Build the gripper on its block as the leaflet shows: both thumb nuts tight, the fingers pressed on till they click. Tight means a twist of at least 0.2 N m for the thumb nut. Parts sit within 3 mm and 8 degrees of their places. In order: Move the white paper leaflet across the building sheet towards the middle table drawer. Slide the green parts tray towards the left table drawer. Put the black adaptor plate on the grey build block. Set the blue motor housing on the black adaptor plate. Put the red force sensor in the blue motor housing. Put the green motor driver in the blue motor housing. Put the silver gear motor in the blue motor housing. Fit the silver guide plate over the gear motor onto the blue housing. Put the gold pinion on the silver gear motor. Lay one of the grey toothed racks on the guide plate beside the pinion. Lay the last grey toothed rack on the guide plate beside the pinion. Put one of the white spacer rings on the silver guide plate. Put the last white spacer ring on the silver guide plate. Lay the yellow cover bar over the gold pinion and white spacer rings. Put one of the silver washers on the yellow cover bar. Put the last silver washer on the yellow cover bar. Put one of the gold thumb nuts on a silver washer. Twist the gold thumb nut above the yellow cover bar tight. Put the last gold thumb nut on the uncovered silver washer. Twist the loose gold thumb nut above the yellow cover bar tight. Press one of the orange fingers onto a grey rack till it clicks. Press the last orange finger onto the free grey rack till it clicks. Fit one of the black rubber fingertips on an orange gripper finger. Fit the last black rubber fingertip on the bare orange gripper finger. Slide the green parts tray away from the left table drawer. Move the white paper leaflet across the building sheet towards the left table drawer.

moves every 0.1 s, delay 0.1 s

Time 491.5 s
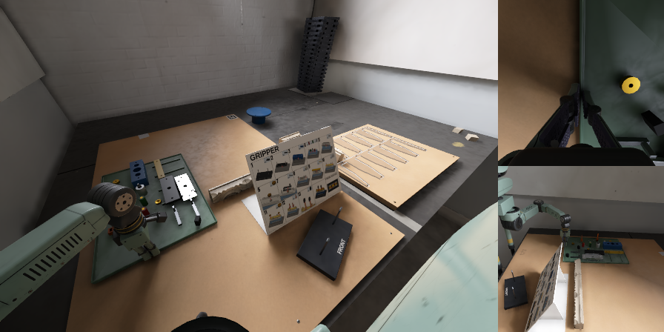C539 R419642316501600498447502585005e400577230

R519500467
R521500464
R522500463
R521500465
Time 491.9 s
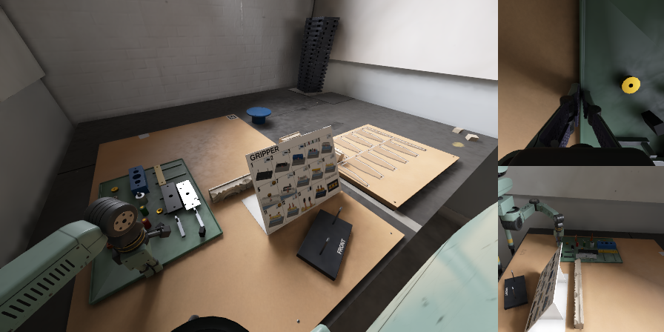C539 R427642304501600498446502584005e403576219

R519500469
R518500471
R515500475
R513500480e507502487
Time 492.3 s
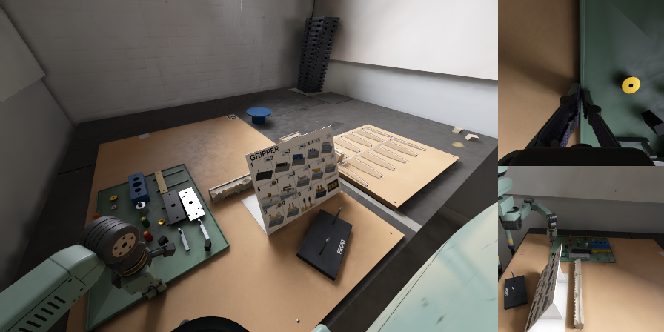C539 R434642293501600498446502584005e407576208

R510500485e505502491
R507500489e503501495
hold
hold
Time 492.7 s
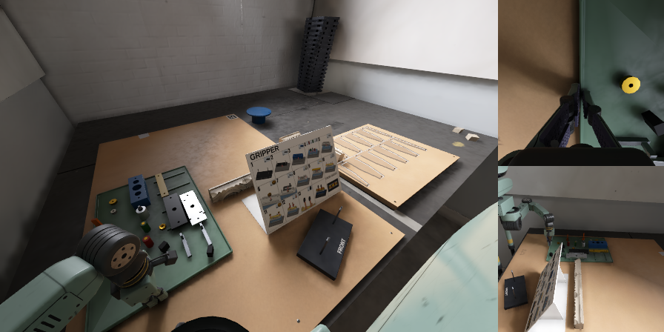C539 R436641289501600498446502584005e410576203

hold
R502500498498502498514
R500500500
hold
hold
